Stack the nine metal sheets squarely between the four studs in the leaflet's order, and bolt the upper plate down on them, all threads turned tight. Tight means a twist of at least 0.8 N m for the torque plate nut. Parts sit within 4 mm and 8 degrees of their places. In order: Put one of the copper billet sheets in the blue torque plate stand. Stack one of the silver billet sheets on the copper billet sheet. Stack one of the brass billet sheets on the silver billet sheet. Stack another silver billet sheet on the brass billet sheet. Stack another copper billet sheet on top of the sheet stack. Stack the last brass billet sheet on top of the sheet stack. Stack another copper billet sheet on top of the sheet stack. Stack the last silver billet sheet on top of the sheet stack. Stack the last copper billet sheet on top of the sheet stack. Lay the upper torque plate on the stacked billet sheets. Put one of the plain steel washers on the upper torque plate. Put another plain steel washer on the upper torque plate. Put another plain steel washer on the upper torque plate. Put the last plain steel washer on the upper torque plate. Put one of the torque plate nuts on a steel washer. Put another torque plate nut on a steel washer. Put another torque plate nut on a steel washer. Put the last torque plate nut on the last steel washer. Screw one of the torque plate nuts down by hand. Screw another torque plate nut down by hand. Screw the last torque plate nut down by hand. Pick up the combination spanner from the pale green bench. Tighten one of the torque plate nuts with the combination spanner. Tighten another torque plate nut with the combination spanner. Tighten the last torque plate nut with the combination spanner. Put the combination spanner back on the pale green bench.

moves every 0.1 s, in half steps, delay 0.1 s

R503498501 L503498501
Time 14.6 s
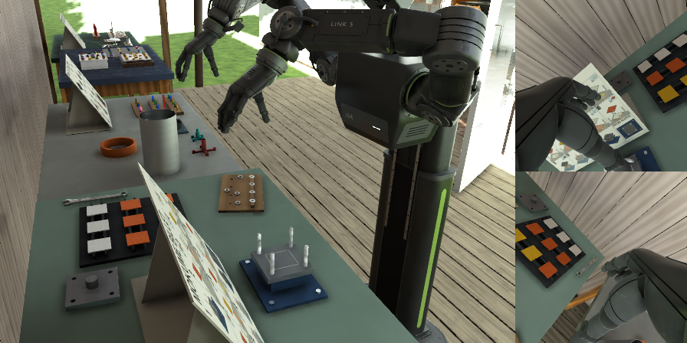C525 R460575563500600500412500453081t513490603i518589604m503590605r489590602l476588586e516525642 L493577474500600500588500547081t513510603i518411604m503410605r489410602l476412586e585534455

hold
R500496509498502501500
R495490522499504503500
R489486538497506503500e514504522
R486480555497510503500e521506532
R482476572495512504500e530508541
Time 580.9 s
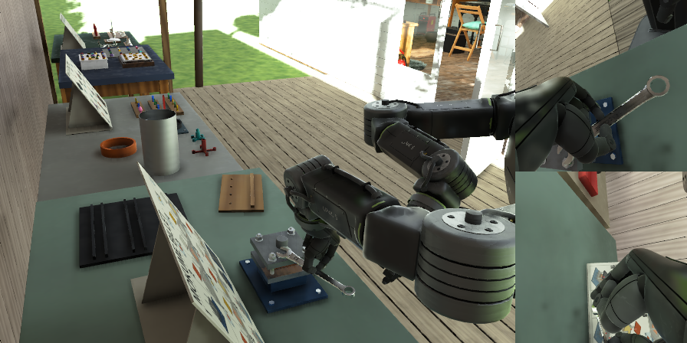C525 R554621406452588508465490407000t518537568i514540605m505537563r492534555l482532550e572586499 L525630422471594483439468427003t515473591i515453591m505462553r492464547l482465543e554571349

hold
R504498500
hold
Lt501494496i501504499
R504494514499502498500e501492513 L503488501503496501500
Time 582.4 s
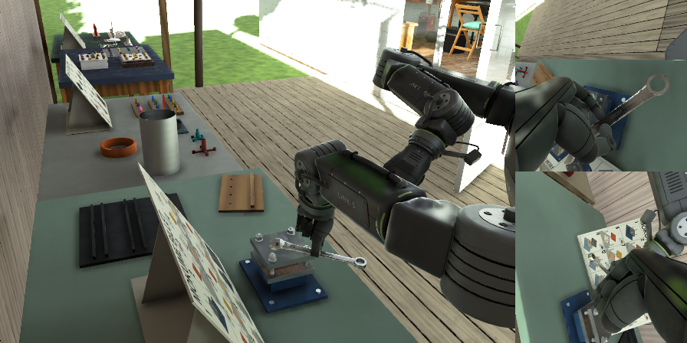C525 R562605441468594509441488420000t518537568i514540605m505537563r492534555l482532550e584563529 L525620421484597480480477405003t515473591i516453592m505462553r492464547l482465543e559567343

R523446628492526484500 L501488497510450498500
R523446628492526484500 L503488497509450496500
R521446627492528482500 L503486497509450496500
R521446627490528483500e628500582 L501488497507450497500
R521444627491528484500 L501488497508450498500
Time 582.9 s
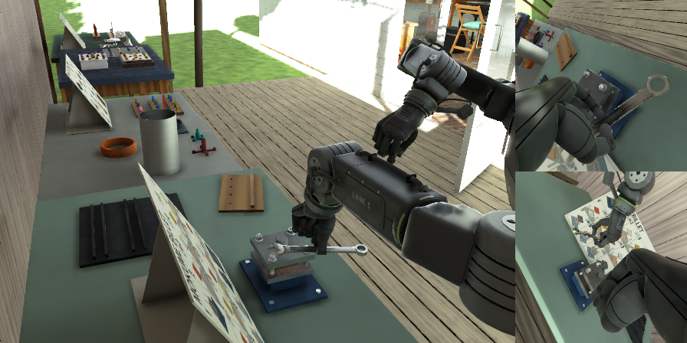C525 R566594467481598508426491434000t518537568i514540605m505537563r492534555l482532550e605562551 L525618420493598482516483403003t515473591i516453592m505462553r492464547l482465543e562567339

R523444628491528484500 L500488496508450498500
R523444628492526484500 L502488495510450498500e513488490
R523446626492526484500e612506532 L502488495510450498500e513490490
R521448622492526484500e600504522 L502490495509450496500
R519452608493524485500e582504515 L500488496507450497500
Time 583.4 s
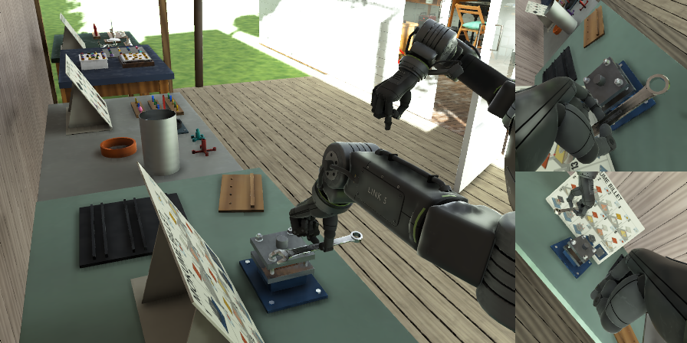C525 R571583493493600504414496449000t518537568i514540605m505537563r492534555l482532550e631563563 L525615419500599487549488414003t515473591i516453592m505462553r492464547l482465543e565566336

R517462589494518487500e561502507 L502488495507450497500
R510472561497512493500e539500504 L500490496508456498500
R507484534 L502492495506464499500
R504494514499504498500 L501494497504476498500
L501496497502486499500
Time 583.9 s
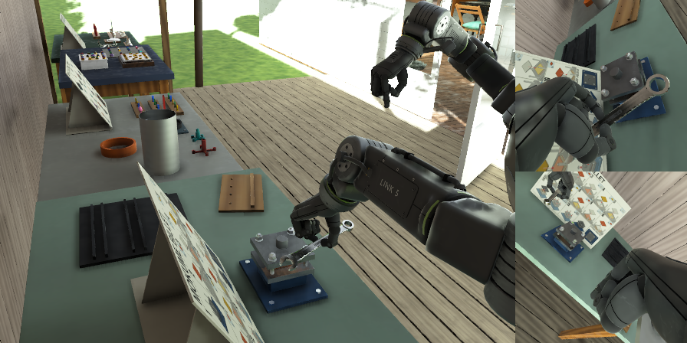C525 R573577507499600500409500459000t518537568i514540605m505537563r492534555l482532550e644564565 L526614419506600493573491433003t515473591i516453592m505462553r492464547l482465543e566565335

hold
R502498499
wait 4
L504498498
R501500497
hold
hold
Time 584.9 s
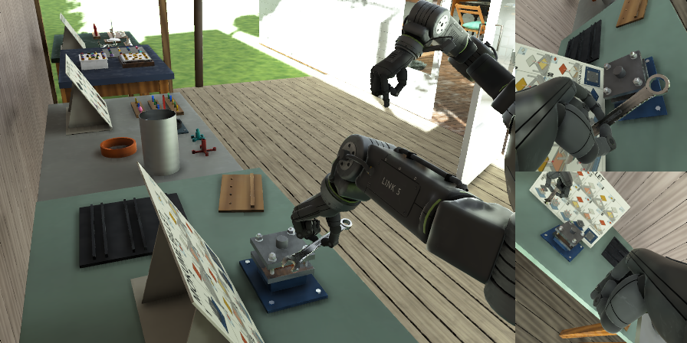C525 R573577507500600500409500460000t518537568i514540605m505537563r492534555l482532550e644564565 L526614419506600494576491436003t515473591i516453592m505462553r492464547l482465543e566565335

hold
L502500499
B504499497
B511497493
B519494488
B526491482
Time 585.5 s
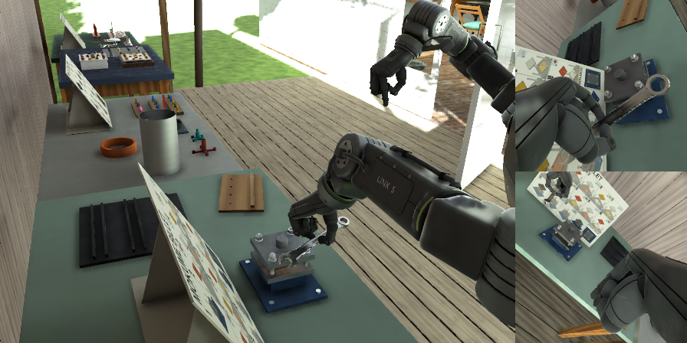C525 R572577509500600500408500461000t518537568i514540605m505537563r492534555l482532550e643564566 L523613421506600494575492435003t515473591i516453592m505462553r492464547l482465543e563565337

B533488477
R502500504500500500500 B539486473
B545485469
B551483465
B555481462
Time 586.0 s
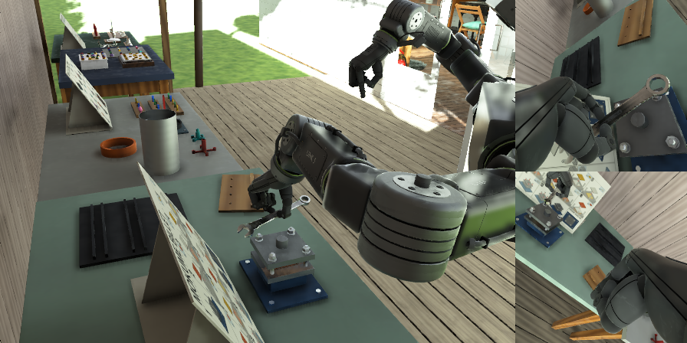C525 R563577529500600500405500470000t518537568i514540605m505537563r492534555l482532550e639564577 L506614446505600493569491428003t515473591i516453592m505462553r492464547l482465543e540565356

B558479460
B560478458
L504496500500500500500t502493496i500504498 B562478457
B563478457
B562478457
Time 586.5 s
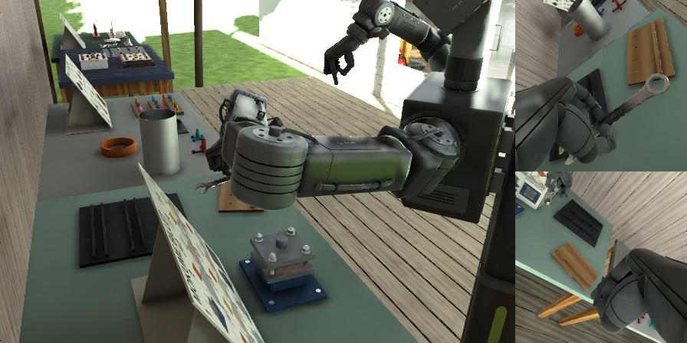C525 R551577561500600500401500484000t518537568i514540605m505537563r492534555l482532550e634564597 L483614488505600493557491418003t516473591i516453592m505462553r492464547l482465543e504565392

B560478458
B558479460
B555481463
B550483466
B544484469
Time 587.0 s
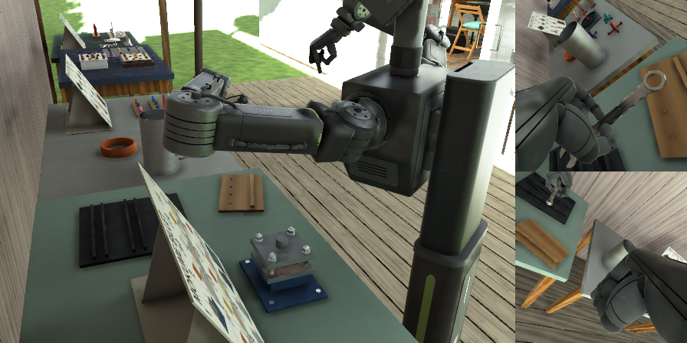C525 R545577594500600500400500499000t518537568i514540605m505537563r492534555l482532550e633564618 L466614531504600492545491411003t516473591i515453592m505462553r492464547l482465543e473565434

B539486473
B533489478
B525492483
B517494488
B510497493
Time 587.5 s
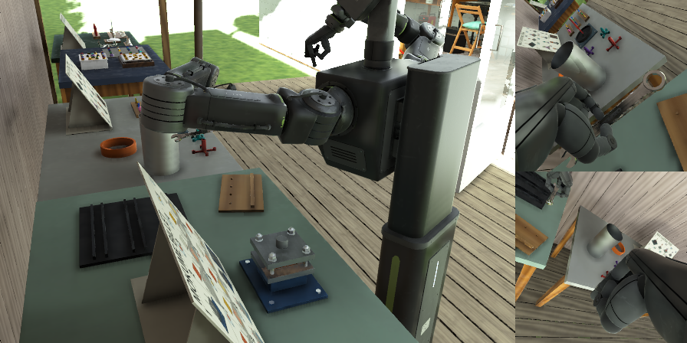C525 R544577614500600500400500507000t518537568i514540605m505537563r492534555l482532550e633564630 L460614557503600491537491408003t516473591i515453592m505462553r492464547l482465543e458565462

hold
hold
hold
hold
hold
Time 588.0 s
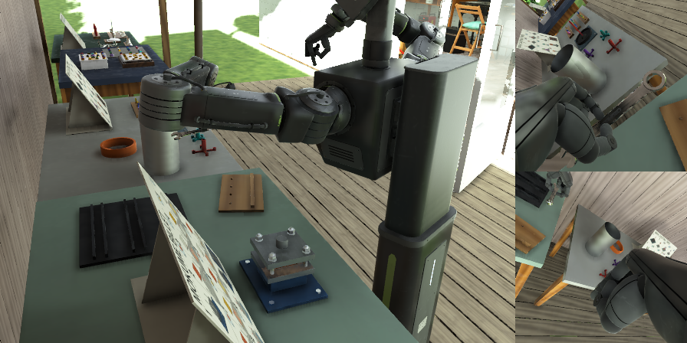C525 R544577614500600500400500508000t518537568i514540605m505537563r492534555l482532550e633564632 L460613559503600492536491407003t516473591i515453592m505462553r492464547l482465543e456565466

hold
Lt500493497i501503499
hold
hold
hold
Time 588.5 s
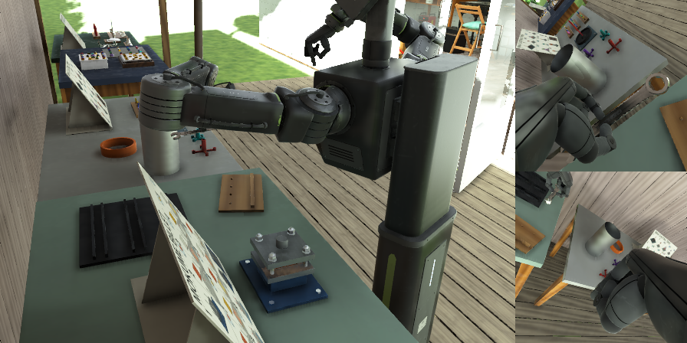C525 R544577615500600500400500508000t518537568i514540605m505537563r492534555l482532550e633564632 L460614559503600492536491407003t516473591i516452592m505462553r492464547l482465543e456565466

hold
L481506493
L460516485
L431528474
L409536469
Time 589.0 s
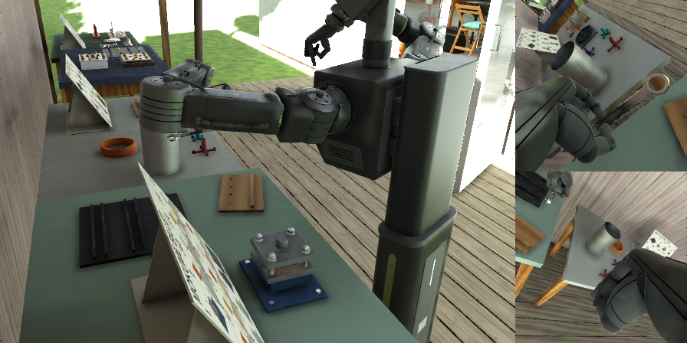C525 R544577615500600500400500508000t518537568i514540605m505537563r492534555l482532550e633564632 L456615558503600492536491407003t516472591i516452592m505462553r492464547l482465543e456566465

L394542465
L388546463
L386548462
L385546460e499516498
L383546461e496514506
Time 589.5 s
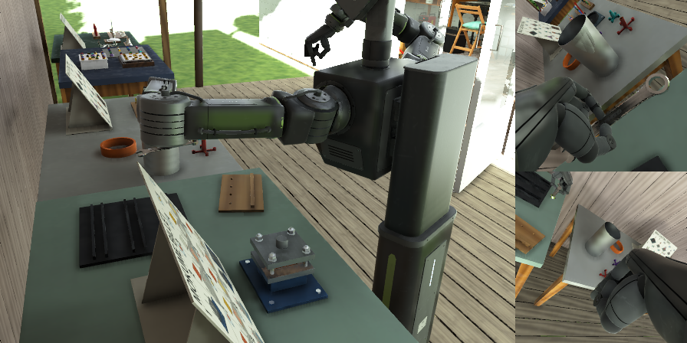C525 R544577615500600500400500508000t518537568i514540605m505537563r492534555l482532550e633564632 L434624551504600492536491407002t516472591i516452592m505462553r492464547l482465543e457571461

L383546461e493514514
L384546463e492516521
L384546463e488518532
L384546463e486520542
L386546462
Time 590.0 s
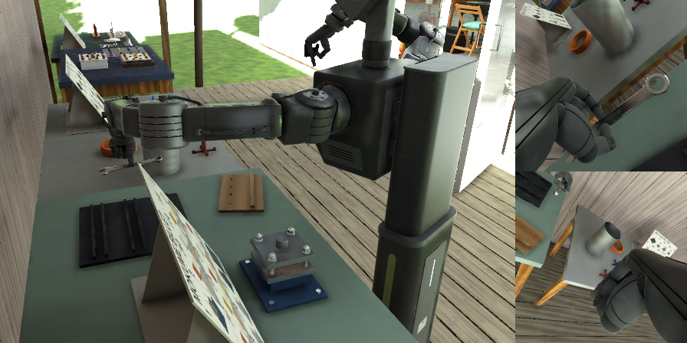C525 R544577615500600500400500508000t518537568i514540605m505537563r492534555l482532550e633564632 L410635544504600492536491407002t515472591i516452592m505462553r492464547l482465543e455575463

L389548465
L399548467
L423548476
L451544485
L477530493
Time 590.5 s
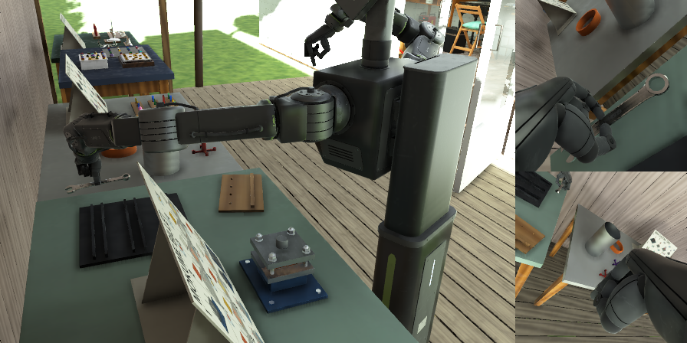C525 R544577615500600500400500508000t518537568i514540605m505537563r492534555l482532550e633564632 L389645537504600492536491407002t515472591i516452592m505462553r492464547l482465543e452581475

L492514497
hold
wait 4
L503496501
hold
hold
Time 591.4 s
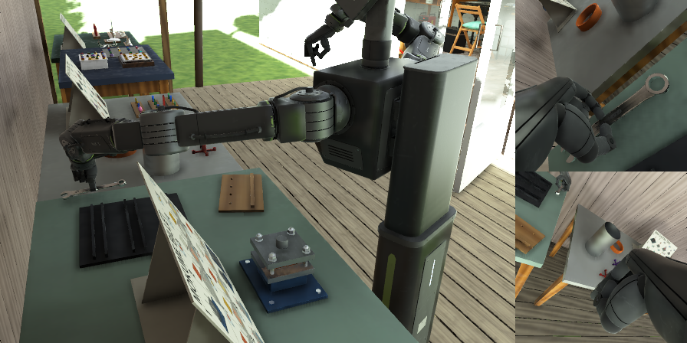C525 R544577615500600500400500508000t518537568i514540605m505537563r492534555l482532550e633564632 L387648536503600492536491407002t515472591i516452592m505462553r492464547l482465543e452584478

L503498501
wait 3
L504512498500498500500
L504526498t501495497
L504532498i500503499m500500501l500500501
L504528498502498499500r500500501
